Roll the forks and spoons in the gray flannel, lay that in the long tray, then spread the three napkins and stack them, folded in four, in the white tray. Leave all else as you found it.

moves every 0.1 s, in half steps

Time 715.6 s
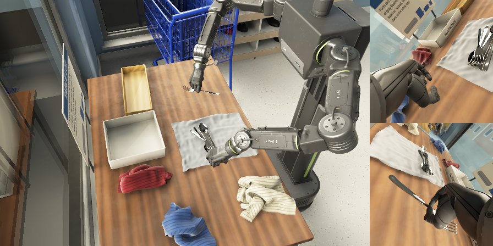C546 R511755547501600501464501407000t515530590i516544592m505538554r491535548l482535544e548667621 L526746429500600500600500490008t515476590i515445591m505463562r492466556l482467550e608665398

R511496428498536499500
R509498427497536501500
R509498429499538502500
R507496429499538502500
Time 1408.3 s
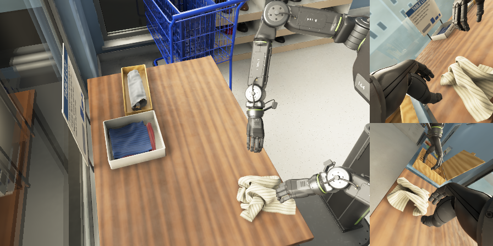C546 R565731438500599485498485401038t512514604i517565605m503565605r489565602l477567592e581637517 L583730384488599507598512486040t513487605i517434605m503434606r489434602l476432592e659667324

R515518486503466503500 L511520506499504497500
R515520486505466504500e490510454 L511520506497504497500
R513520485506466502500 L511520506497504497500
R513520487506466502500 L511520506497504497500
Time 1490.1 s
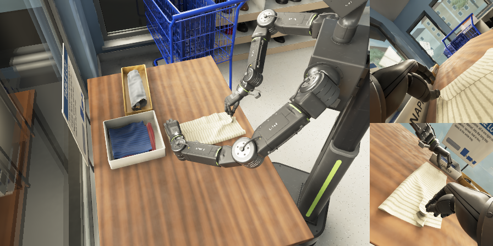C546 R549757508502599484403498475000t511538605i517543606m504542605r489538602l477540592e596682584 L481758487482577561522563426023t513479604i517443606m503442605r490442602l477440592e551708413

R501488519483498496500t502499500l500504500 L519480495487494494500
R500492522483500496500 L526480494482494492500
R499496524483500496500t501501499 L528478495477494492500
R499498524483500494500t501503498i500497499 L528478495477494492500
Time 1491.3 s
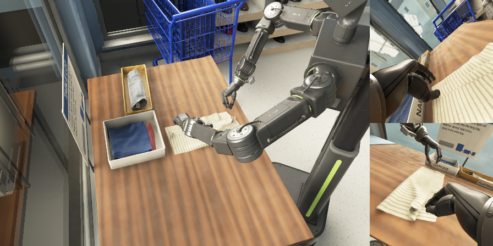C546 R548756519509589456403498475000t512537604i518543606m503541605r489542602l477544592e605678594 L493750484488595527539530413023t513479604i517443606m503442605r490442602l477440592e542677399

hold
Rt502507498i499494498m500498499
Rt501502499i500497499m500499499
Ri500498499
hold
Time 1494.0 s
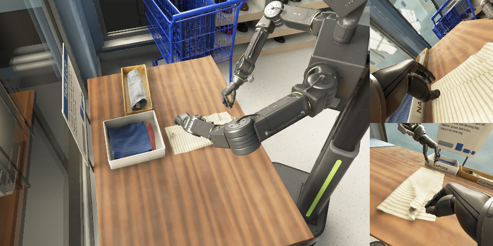C546 R548755519510588454403498475000t511536605i517541605m503542605r489542602l477544592e605677595 L494750483489597524540526412023t513479604i517443606m503442605r490442602l477440592e540671401

hold
Rt502508497
Ri499495498 Lt500502501i500498500m500498500r500498500l500498500
R502498499501498502500t502502499i499500500m500502500r500505500l499504500 L503498503500496500500t500507501i500493500m500493500r500493500l500493500
R500498500503498503500t501489501i500512502m499511501r500510500l498509501 L500498506497492499500
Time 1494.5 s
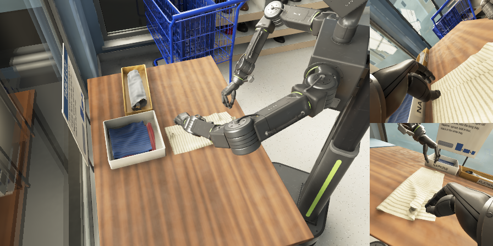C546 R548755519510588454403498475000t511537604i518543606m504543605r489543602l477545592e605677595 L494750483489597524540526412028t513481605i517440606m503440605r490439602l477437592e540670401

R497496499508496503500t501478500i501520500m500519500r500520501l499517501 L498498512497482497500t500505500
R496494500510496503500t501478500i500519500m500521500r500520500l500519500 L493498516495474498500
R494492500512494504500i500514499m500513500 L487498516494468496500e466432576
R494492500513494506500i500507499m500507500l501507499 L484498515492464497500e473448569
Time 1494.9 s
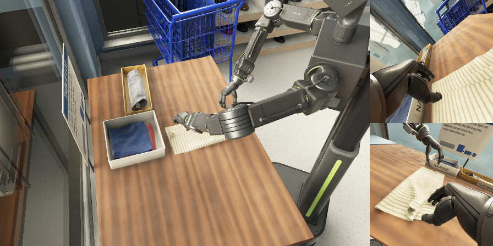C546 R547755519510591459404498472035t513516604i518563607m503564605r489564603l476565593e604675594 L493750485488597521551524418037t513486605i517436606m503435605r490435602l477433592e535661410

R494492500513492506500i500503499m500502500l501503499e478474487 L484498515492464497500e479468556
R493490498513492506500i500501499 L486500514490464497500e485480549
R493490498513492506500 L486500514492464497500e486488546
R493492498515494505500 L487502516492464497500e487492548
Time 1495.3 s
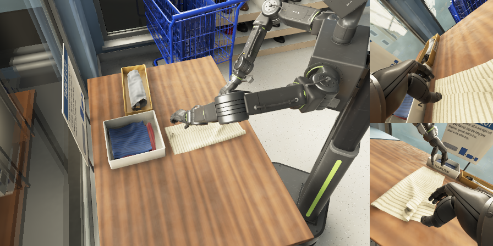C546 R545754520508594466405497468040t513513604i518566606m503566606r489566602l477568592e601671592 L489750487487598514568519429038t513486605i517436606m503435605r490435602l477433592e533657418

R493492498513494506500 L488500518492464497500e488492550
R493492498513494506500 L490500519492464497500e488494552
R494492500513494506500 L490500517492464497500e490494551
R494492500515492505500 L488500518492464497500e491502549
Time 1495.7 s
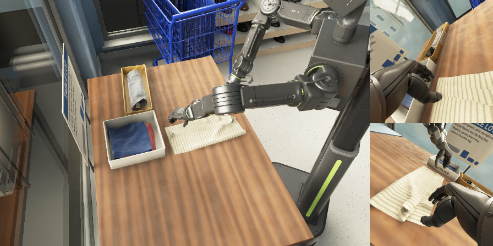C546 R544753520506596474407497464040t513513604i518566606m503566606r489566602l477568592e598668590 L487750490487599508582515444038t513486605i517436606m503435605r490435602l477433592e531655426

R493492498514492503500 L488500518492464497500e492506546
R493492498515494505500 L488500518494464496500e493516542
R493492498513494506500 L488500518494464496500e495516536
R494494500513494506500 L488500518494466496500e495524532
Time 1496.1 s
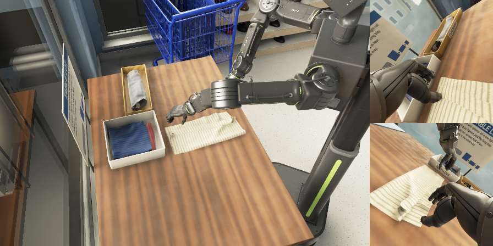C546 R542752520505598482408497460040t513513604i518566606m503566606r489566602l477568592e595665588 L484751493489599501592511462038t513486605i517436606m503435605r490435602l477433592e530657432

R496498500510494505500 L490502517494468496500e495530532
R497502499510494503500 L491506514496468495500e496536523
R497506497508496503500 L490510513497470497500e500540522
R497508499508496503500 L491510510497470497500e500542517
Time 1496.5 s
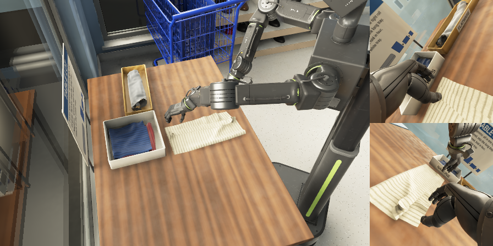C546 R541752520504599487410498457040t513513604i518566606m503566606r489566602l477568592e593664586 L483751495491600497597508478038t513486605i517436606m503435605r490435602l477433592e529662436

R497510499508496503500 L491510510497472497500e501544519
R497512499508496503500 L491510510499472496500e502544521
R497512499506496504500 L492512512499472496500e503538529
R499512498506496504500 L492512512499472498500
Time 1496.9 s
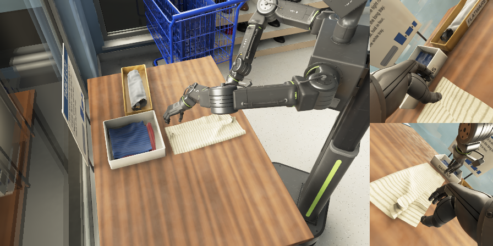C546 R540754520502600492411498455040t513513604i518566606m503566606r489566602l477568592e592665584 L480754497495600494600505496038t513486605i517436606m503435605r490435602l477433592e530669439

R499512498506496504500 L492512512499472496500
R500510500506498504500 L491510510499472498500
R497510499508498503500 L491510510497472497500
R497510499508498503500 L491510510497472497500
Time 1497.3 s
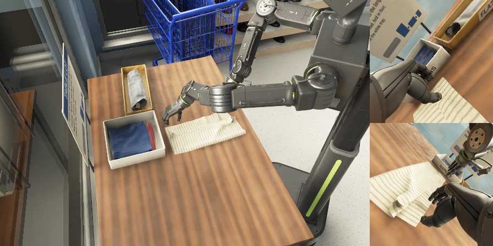C546 R539756520500600496411498454040t513513604i518566606m503566606r489566602l477568592e592666583 L479756499498600492599503512038t513486605i517436606m503435605r490435602l477433592e530673446

R499510498506496504500 L493508509497476497500
R500508500 L494506507499482498500
R502504499503498503500 L498502505500488500500
L501500502
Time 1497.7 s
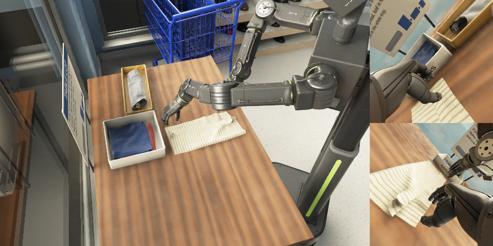C546 R539757520498600499412498452040t513513604i518566606m503566606r489566602l477568592e591668582 L477757500501600491597501524038t513486605i517436606m503435605r490435602l477433592e531675451

hold
R502498499500500500500
hold
hold
L502500499
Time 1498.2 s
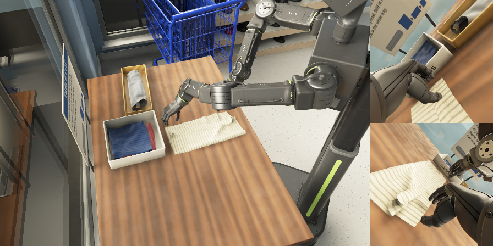C546 R539757520498600499412498452040t513513604i518566606m503566606r489566602l477568592e591668582 L477758500501600491597502525038t513486605i517436606m503435605r490435602l477433592e531676451

L502504499
L501508497
L499512498
L499516496
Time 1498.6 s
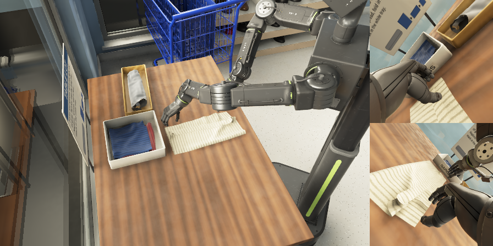C546 R539757520498600499412498452040t513513604i518566606m503566606r489566602l477568592e591667582 L477759500501600491597502525038t513486605i517436606m503435605r490435602l477433592e532676452

L499520496
L500522496
L499522498
L501520497
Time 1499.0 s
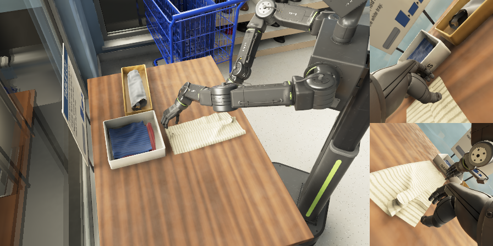C546 R539757520498600499412498452040t513513604i518566606m503566606r489566602l477568592e591667582 L476763500501600491597502525038t513486605i517436606m503435605r490435602l477433592e532679453

L502518499
L502514499
L502514499
L501514497
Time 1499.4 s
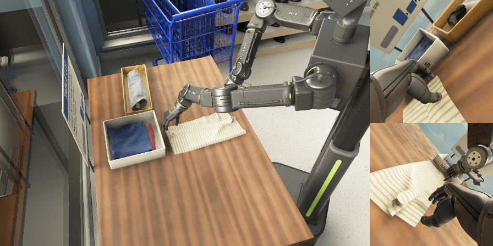C546 R539757520498600499412498452040t513513604i518566606m503566606r489566602l477568592e591667582 L476766500501600491597502525038t513486605i517436606m503435605r490435602l477433592e533681454

L504514499
L502512499
L502508499
L502506499
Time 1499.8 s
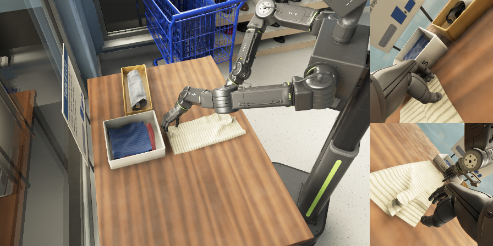C546 R539757520498600499412498452040t513513604i518566606m503566606r489566602l477568592e591667582 L476768499501600491597502525038t513486605i517436606m503435605r490435602l477433592e534683455

L504504499
Le502500510
hold
hold
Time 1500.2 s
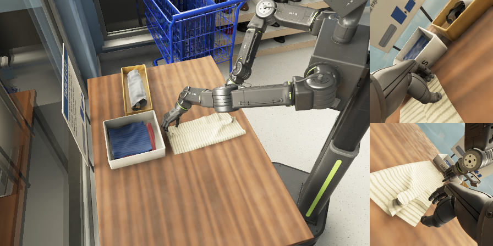C546 R539757520498600499412498452040t513513604i518566606m503566606r489566602l477568592e591668582 L476768499500600491597502525038t512486605i517435606m503435605r490435602l477433592e534683455

L502504499i501500499
R502500499
hold
Lt501495500i500504500m500504500r500505500l500505500
Lm500505500
Lm500505500r500505500l500505500
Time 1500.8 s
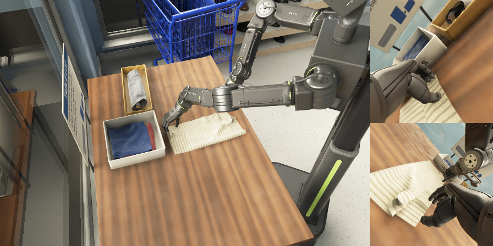C546 R539757520498600499412498452040t513513604i518566606m503566606r489566602l477568592e591668582 L476768500501600491597501525034t512485605i518438605m503438605r490438602l477437592e534683456

Lt501495500i500504500m500505500r500505500l500505500
Lt501495500m500505500r500505500l500505500
Li500504500m500505500r500505500l500505500
Lt501494500i500504501m500505500r500505500l500505500
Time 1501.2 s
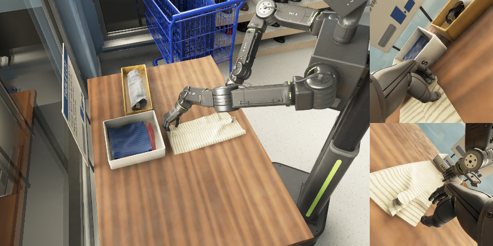C546 R539758520498600499412498452040t513513604i518566606m503566606r489566602l477568592e591668582 L476768500501600492597501525027t512483605i518442605m503444605r490444602l477442592e534683456

Lt501494500m500505500r500505500l500505500
Lt501493500i500505500m500505500r500505500l500504500
Lt501493500i500507500m500505500r500505500l500504500
Lt501493500i500507500m500505500r500505500l499504500
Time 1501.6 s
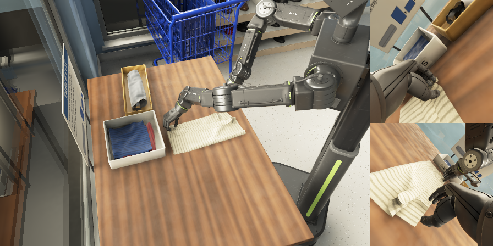C546 R539758520498600499412498452040t513513604i518566606m503566606r489566602l477568592e591668582 L476768500501600491597502525016t512478605i518447606m504450605r490450602l477448592e534683456

Lt501493500i500506500m500505500r500506500l500504500
Lt501492500i500507500m500505500r500506500l500505500
Lt501492500i500507500m500505500r500506500l500505500
Lt501491499i500508499m500505500r500506499l500505500
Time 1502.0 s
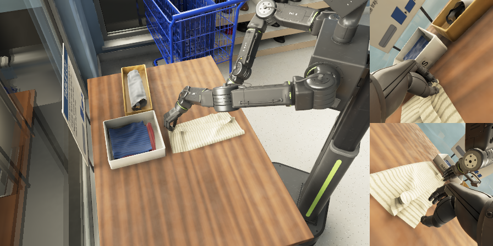C546 R539757520498600499412498452040t513513604i518566606m503566606r489566602l477568592e591668582 L476768500500600491597502525003t512472606i518454606m503456606r489457603l477454592e534683456

Lt501491499i500508498m500506500r500505499l500505500
L501504497t501492499i499504499m500503500l500505500
Lt502484495i498509497m500504498
L501502497t503473489i497514493m501508495
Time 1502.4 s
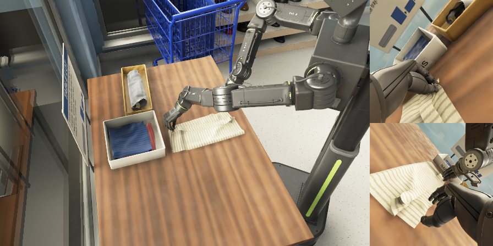C546 R539757520498600499412498452040t513513604i518566606m503566606r489566602l477568592e591668582 L476768500501600491597502525000t512469606i518457606m503458607r489462602l477459592e534683456

Lt504467484i497519491m501510494
Li497518491
hold
hold
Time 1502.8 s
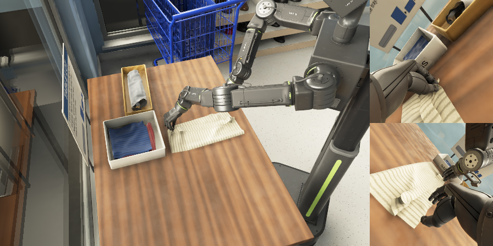C546 R539757520498600499412498452040t513513604i518566606m503566606r489566602l477568592e591668582 L476768500501600491597502525000t512468606i518458606m505458606r489462602l477460592e534683456

L504500499
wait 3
Lt504470486i497517492m499509495
L504496499t503472488i498516493
L506492500t503473488i497515493
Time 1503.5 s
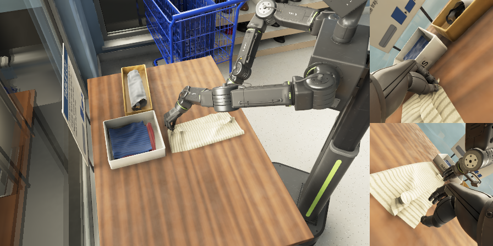C546 R539758520498600499412498452040t513513604i518566606m503566606r489566602l477568592e591668582 L476768500500600491597502525000t512468606i518458606m506458606r489462602l477460592e534682455

L507488502t503474489m498508496
L510484503i498514494
L510482503t502475489i497513494
L510480505
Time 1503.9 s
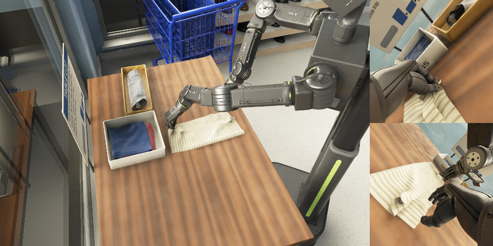C546 R539758520498600499412498452040t513513604i518566606m503566606r489566602l477568592e591668582 L477766500500600491597502525000t512469606i518459605m504457607r489462602l477460592e533681454

L510478503t503475490
L510480503
L509482501
L507488502t504475490
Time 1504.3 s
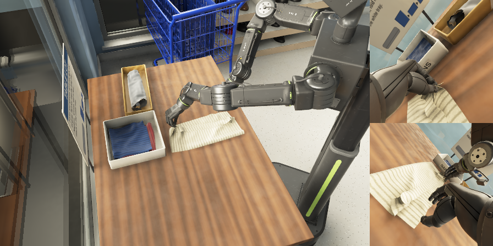C546 R539758520498600499412498452040t513513604i518566606m503566606r489566602l477568592e591668582 L479763501500600491597502525000t511469606i516460605m504458607r489462602l477460592e532679453

L505490502
hold
hold
hold
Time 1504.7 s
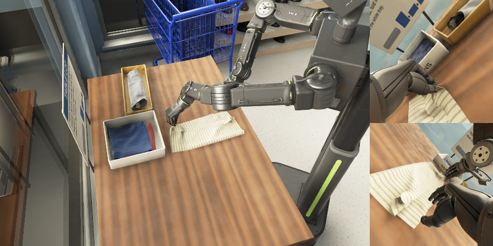C546 R539758520498600499412498452040t513513604i518566606m503566606r489566602l477568592e591668582 L479762501500600491597502525000t511469606i516460605m504458607r489462602l477460592e532678453

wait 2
R503504501
R503510503500502500500
R501520504500504500500
R502526506500506500500
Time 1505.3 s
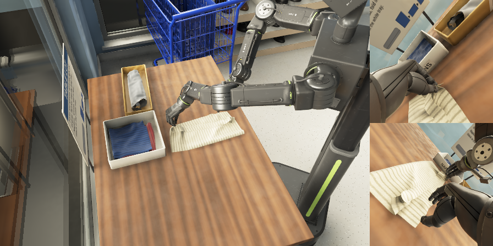C546 R539760520498600499412498453040t513513604i518566606m503566606r489566602l477568592e591669582 L479762501501600491597502525000t511469606i516460605m504458607r489462602l477460592e532678453

R502530506
R503528503500504500500
R503526501
R503522501
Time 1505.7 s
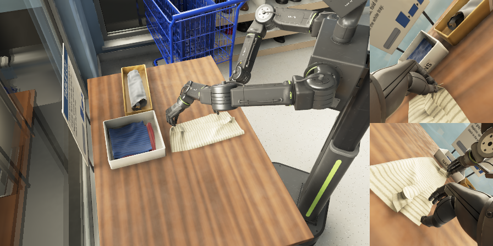C546 R539764521498600499411498455040t513513604i518566606m503566606r489566602l477568592e592674582 L479762501501600491597502525000t511469606i516460605m504458607r489462602l477460592e532678453

R503520501
R502516499
R502514499
R502512499
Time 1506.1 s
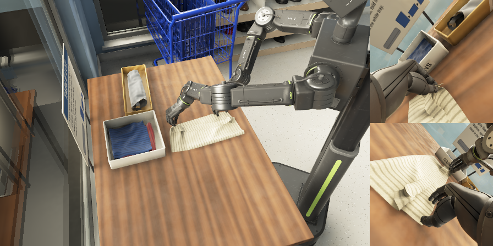C546 R539767521498600499411498455040t513513604i518566606m503566606r489566602l477568592e592677582 L479762501501600491597502525000t511469606i516460605m504458607r489462602l477460592e532678453

R502510499
R502506499
hold
L502498499
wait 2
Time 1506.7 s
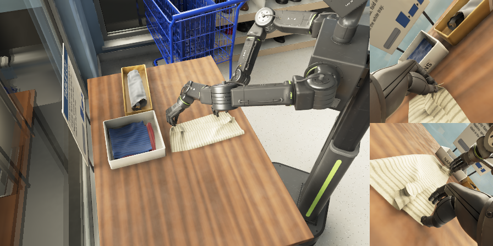C546 R539768521499600499411498455040t513513604i518566606m503565605r489566602l477568592e592677581 L479762501501600491597502525000t511469606i516460605m504458607r489462602l477460592e532678453

Rt500504501i500495500m500495500r500495500l500495500
Ri500494500
Rt500505500m500495500r500495500l500495500
R503506501t500505500i500494500m500495500r500494500l500495500
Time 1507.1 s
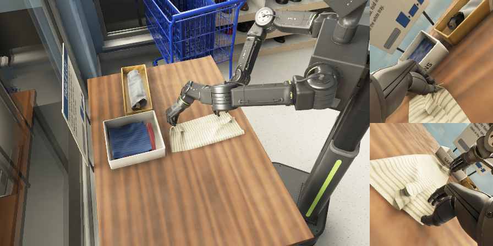C546 R539768521499600499411499455033t512514605i518560606m503560605r489561602l477563592e592677581 L479762501500600491597502525000t511469606i516460605m504458607r489462602l477460592e532678453

Rt500506500i500494500m500495500l500495500
Ri500494500m500495500r500494500l500495500
Rt500506500i500494500m500495500r500494500l500495500
Rt500508500i500494500m500495500r500494500l500495500
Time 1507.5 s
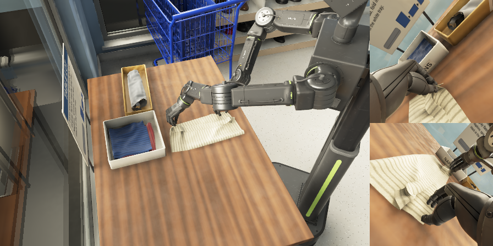C546 R539768521499600499411499455025t512516605i518553606m503554606r489553602l477556592e592677581 L479762501500600491597502525000t511469606i516460605m504458607r489462602l477460592e532678453

Rt500509500i500494500m500494500r500494500l500495500
Rt500503500i500494500m500494500r500494500l500495500
Rt500502499i500493500m500494500r500494500l500495500
Ri500493500m500494500r500494500l500495500
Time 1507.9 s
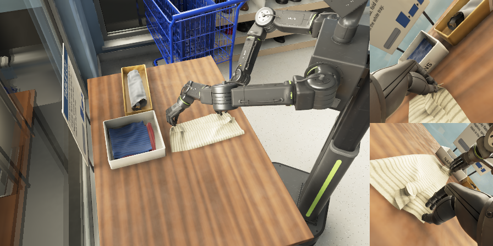C546 R539768521499600499411499455015t512518605i518545606m503547606r489546603l477550592e592677581 L479762501500600491597502525000t511469606i516460605m504458607r489462602l477460592e532678453

Ri500492498m500494499r500494500l500495500
Rm500494500r500494500l500495500
Rm500494500r500495499l500495500
Rt501505500i499500500m500497500l500495500
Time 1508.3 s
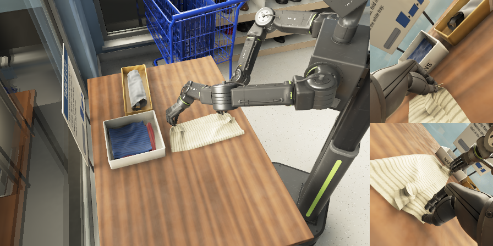C546 R539768521499600499411498455010t512517605i518539604m503541606r489539602l477544592e592677581 L479762501500600491597502525000t511469606i516460605m504458607r489462602l477460592e532678453

Rt501516497i499497499m500497498l500495500
R503504501t503528492i499491495m501495496
Rt504535486i498486492m501492495
R502500499t503525489
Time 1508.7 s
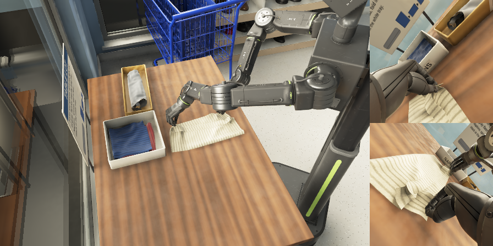C546 R539768521499600499411498455000t512533602i516537604m504537603r489538602l477540592e592678581 L479762501501600491597502525000t511469606i516460605m504458607r489462602l477460592e532678453

R502498499t504521490e497496497
Ri498486493e497496497
Rt504520491m500494498
R502498499m500494497
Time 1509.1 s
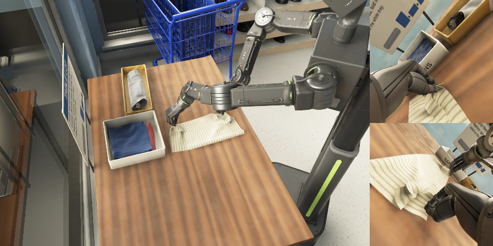C546 R539768521498600499411498455000t512534602i518537604m504537604r489538602l477540592e592677581 L479762501501600491597502525000t511469606i516460605m504458607r489462602l477460592e532678453

Rt504521490m500493497
Ri497486492
Rt504522489
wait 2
R502496499t504520491i497486493
R502494499t504518492i497488494m500494497
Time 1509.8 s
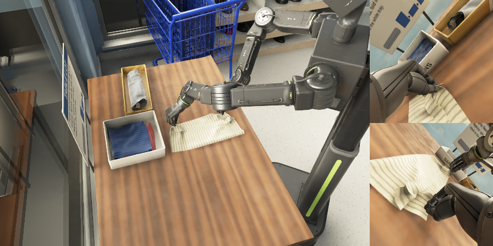C546 R539768521498600499411498455000t512535602i518538604m504537605r489538602l477540592e592677581 L479762501501600491597502525000t511469606i516460605m504458607r489462602l477460592e532678453

R502488499t503516493
R502484499t503516493i498489494m500494497
R503480501t503515493m499495497
R503478501i498489495
